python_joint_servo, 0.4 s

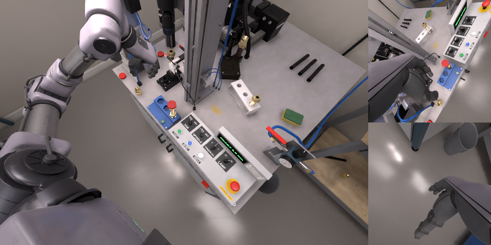R joints -29 11 63 0 -40 0, 8 -415 589, -67 -19 -72, 74 -5 -68, 96, tips 15 -12 123, 26 106 124, 5 106 125, -16 106 122, -40 102 103. L joints 22 61 133 77 -110 7, 392 389 1190, -24 27 -93, -78 52 35, 40, tips 15 -20 124, 23 -75 125, 5 -75 125, -11 -40 66, -27 -37 60. Torso joints 547. Base. Head 40 68. Camera 204 36 1635, 29 24 -93, 64 -77 0
right.servo_j([-0.500, 0.199, 1.103, -0.006, -0.706, 0.006])
right.gripper.move(0.096)
right.move_thumb(0.015, -0.012, 0.123)
right.move_index(0.026, 0.106, 0.124)
right.move_middle(0.005, 0.106, 0.125)
right.move_ring(-0.016, 0.106, 0.122)
right.move_little(-0.040, 0.102, 0.103)
left.servo_j([0.379, 1.068, 2.324, 1.339, -1.913, 0.122])
left.gripper.move(0.040)
left.move_thumb(0.015, -0.020, 0.124)
left.move_index(0.023, -0.075, 0.125)
left.move_middle(0.005, -0.075, 0.125)
left.move_ring(-0.011, -0.040, 0.066)
left.move_little(-0.027, -0.037, 0.060)
torso.move(0.547)
base.move(0.000, 0.000, 0.000)
head.move(0.693, 1.190)

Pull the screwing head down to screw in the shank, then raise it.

right.move_index(0.026, 0.105, 0.124)
left.servo_j([0.629, 1.236, 2.147, 1.555, -1.859, -0.065])
head.move(0.690, 1.189)
